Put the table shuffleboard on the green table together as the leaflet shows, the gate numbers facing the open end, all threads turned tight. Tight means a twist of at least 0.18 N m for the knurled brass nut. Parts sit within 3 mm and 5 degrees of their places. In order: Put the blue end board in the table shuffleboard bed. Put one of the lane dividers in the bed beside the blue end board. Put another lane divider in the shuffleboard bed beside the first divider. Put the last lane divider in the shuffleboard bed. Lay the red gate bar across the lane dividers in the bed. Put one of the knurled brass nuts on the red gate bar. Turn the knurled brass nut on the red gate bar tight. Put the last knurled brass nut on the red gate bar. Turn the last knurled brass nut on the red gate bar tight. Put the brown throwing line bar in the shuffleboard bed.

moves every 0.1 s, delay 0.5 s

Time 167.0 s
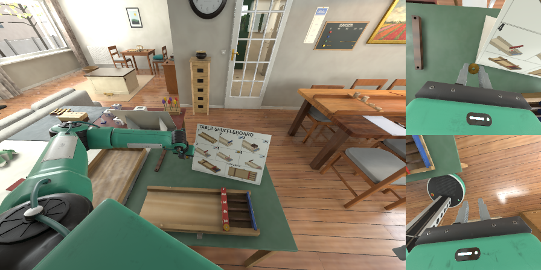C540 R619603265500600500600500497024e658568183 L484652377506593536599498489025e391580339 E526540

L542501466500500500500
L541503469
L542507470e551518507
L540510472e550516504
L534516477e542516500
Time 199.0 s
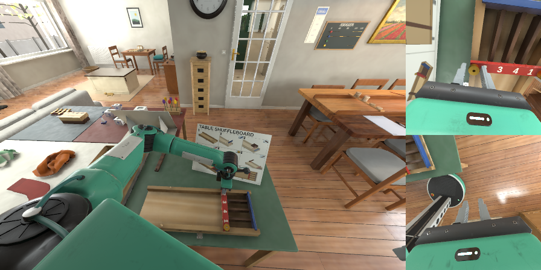C540 R619603265500600500600500497024e658567183 L530669340500600500497500400035e440593354 E526540

L499500500500448500500
L499500500500448500500
L499499500501448501500
L499499499501448501500
L499500499501448500500
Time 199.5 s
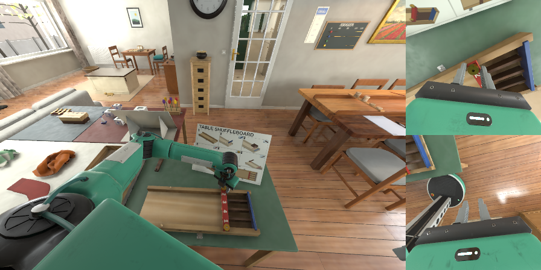C540 R619603265500600500600500497024e658567183 L530669340500600500582500443035e438600351 E526540

L499500499501460500500
L499499499500480500500
Le501498501
hold
hold
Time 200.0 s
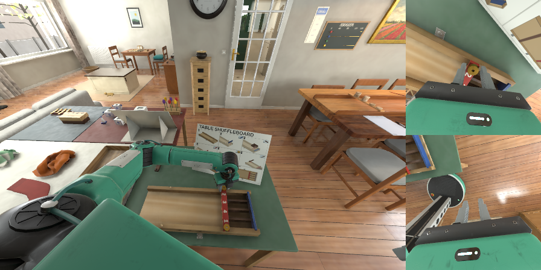C540 R619603265500600500600500497024e658567183 L530669341500600500589500546035e437610345 E526540

L498499500500501500465
hold
hold
hold
L499499500500511499500
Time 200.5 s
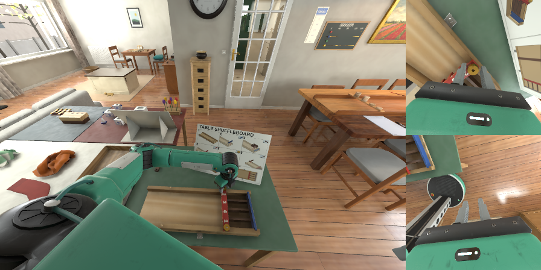C540 R619603265500600500600500497024e658567183 L530669340500600500579500561035e437611345 E526540

L499499500500532499500
L499499500500547500500
L499499500500552500500
L499499500500552499500
L499499500499553499500
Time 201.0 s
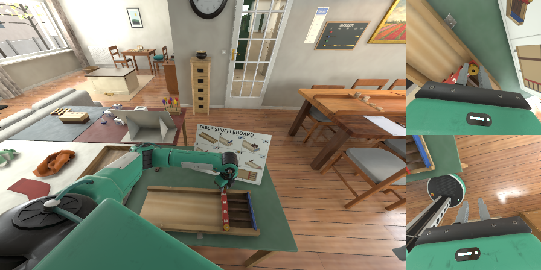C540 R619603265500600500600500497024e658567183 L530669340500600500584500555024e437611345 E526540

L499499500499552500500e504483509
L499499500500552500500
L499499500500552499500
L499499500499552499500
L499499500499553499500
